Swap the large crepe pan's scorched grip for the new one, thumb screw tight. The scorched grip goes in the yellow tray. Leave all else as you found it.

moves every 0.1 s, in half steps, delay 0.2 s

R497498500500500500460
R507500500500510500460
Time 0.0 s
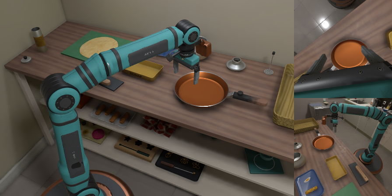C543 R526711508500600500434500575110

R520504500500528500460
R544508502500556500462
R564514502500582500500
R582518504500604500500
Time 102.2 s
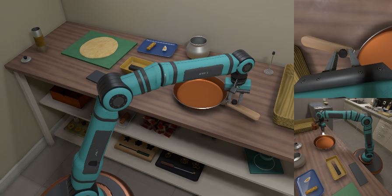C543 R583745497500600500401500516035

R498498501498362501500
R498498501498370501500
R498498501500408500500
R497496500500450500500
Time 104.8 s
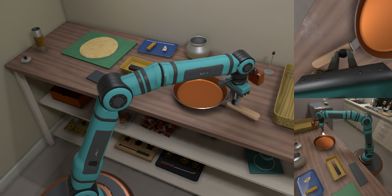C543 R583744497500600500459500591024

R497498500500638500500
R497498500500638500500
R497498500500638500500
R498498501500638500500
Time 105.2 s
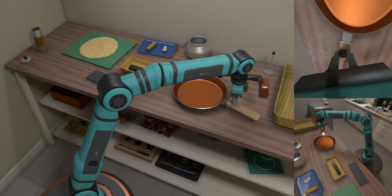C543 R583745497500600500537500593024

R498498501500630500500
R498498501500592500500
R498498501500550500500
hold
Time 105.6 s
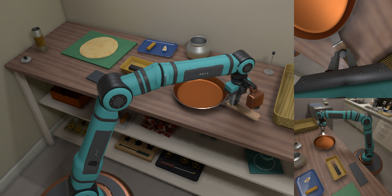C543 R583745497500600500592500538024

hold
hold
hold
R497498500500526500500
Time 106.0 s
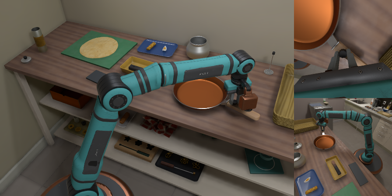C543 R583745497500600500598500518024

R497498500500544500500
R497498500500542500500
R497498500500526500500
hold
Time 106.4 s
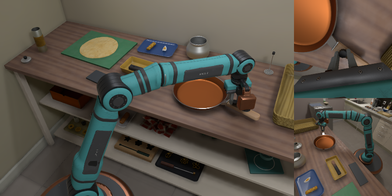C543 R583745497500600500600500508024

hold
hold
R498498501500526500500
R498498501500546500500
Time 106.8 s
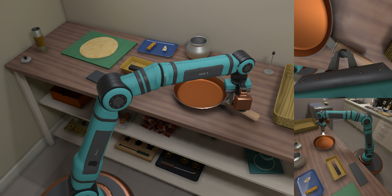C543 R583745497500600500600500497024

R498498501500544500500
hold
hold
hold
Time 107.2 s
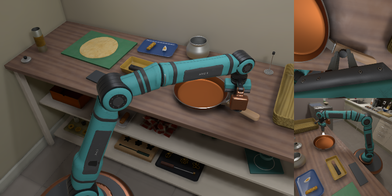C543 R583745497500600500598500481024

R497498500
hold
R497498500500502500520
hold
hold
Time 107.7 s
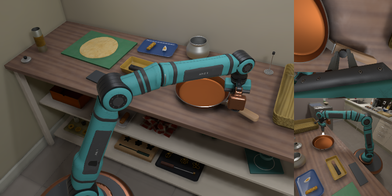C543 R583745497500600500597500476024

hold
R497488500
R497474500
R497452500501500492526
R496430501506500478500
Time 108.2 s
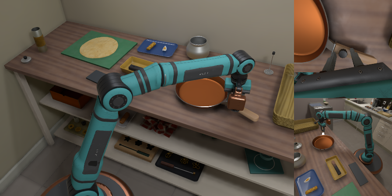C543 R583745497500600500597500475044

R486416498511500464500
R470412493512500456500
R456414488513500453500
R449416485513500453500
